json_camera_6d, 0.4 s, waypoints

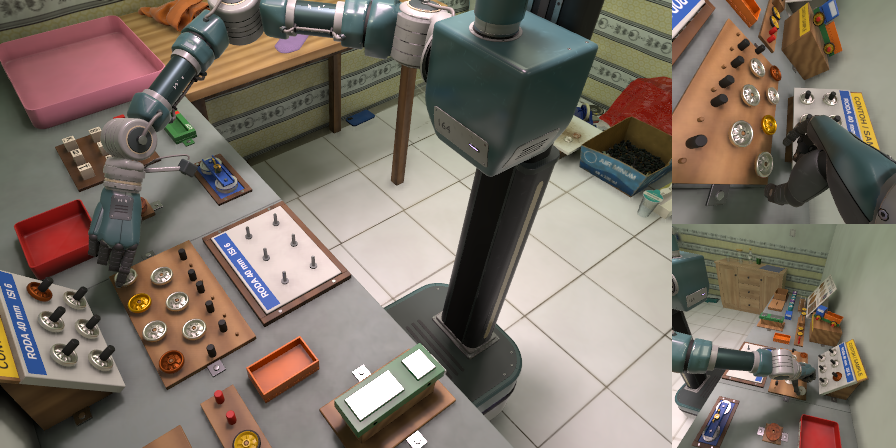R -380 71 923, -36 72 59, 22 68 -70, 41, tips 15 9 125, 15 85 126, 6 44 75, -10 40 66, -21 39 60. Base. Camera 765, 0 -70 -71
{"arm": {"position": [-0.380, 0.071, 0.923], "rotation": [0.908, 0.121, 0.402, 0.219, 0.679, -0.701], "gripper": 0.041, "thumb": [0.015, 0.009, 0.125], "index": [0.015, 0.085, 0.126], "middle": [0.006, 0.044, 0.075], "ring": [-0.010, 0.040, 0.066], "little": [-0.021, 0.039, 0.060]}, "base": [0.000, 0.000, 0.000]}

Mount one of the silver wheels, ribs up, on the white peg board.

{"arm": {"position": [-0.380, 0.086, 0.938], "rotation": [0.910, 0.126, 0.395, 0.211, 0.680, -0.703], "gripper": 0.035, "thumb": [0.015, 0.013, 0.125], "index": [0.015, 0.080, 0.126], "middle": [0.005, 0.044, 0.074], "ring": [-0.009, 0.040, 0.066], "little": [-0.021, 0.039, 0.060]}, "base": [0.000, 0.000, 0.000]}
